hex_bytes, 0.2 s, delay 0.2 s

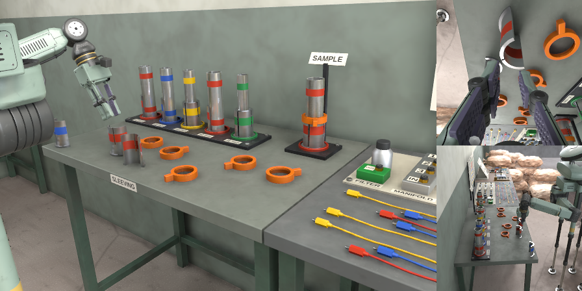R -333 285 1134, 35 91 -21, 54 -2 84, 24. Base. Camera 412, -2 34 94, 100 5 0

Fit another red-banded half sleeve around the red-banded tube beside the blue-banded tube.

800800800800800800CC9800800800
